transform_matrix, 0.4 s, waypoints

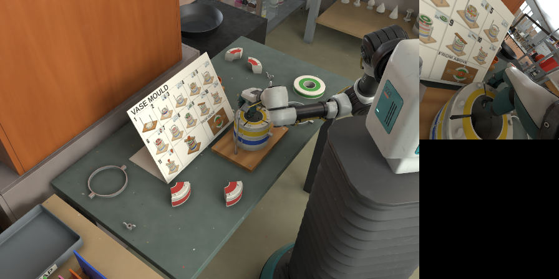R 304 -439 111, 6 -18 -98, 34 -92 19, 24, tips 14 27 124, 23 66 125, 6 66 125, -10 43 56, -22 42 51. Base. Camera 600 668 1148, -10 -68 -72, -99 14 0
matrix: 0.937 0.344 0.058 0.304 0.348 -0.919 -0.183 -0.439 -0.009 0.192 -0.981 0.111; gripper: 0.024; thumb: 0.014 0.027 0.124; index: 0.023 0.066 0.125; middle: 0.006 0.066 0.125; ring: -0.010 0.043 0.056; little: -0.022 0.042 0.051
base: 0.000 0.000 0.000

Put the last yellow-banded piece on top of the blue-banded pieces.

matrix: 0.937 0.341 0.068 0.303 0.348 -0.922 -0.170 -0.439 0.005 0.183 -0.983 0.110; gripper: 0.038; thumb: 0.014 0.021 0.124; index: 0.023 0.074 0.125; middle: 0.006 0.075 0.125; ring: -0.010 0.040 0.059; little: -0.021 0.040 0.056
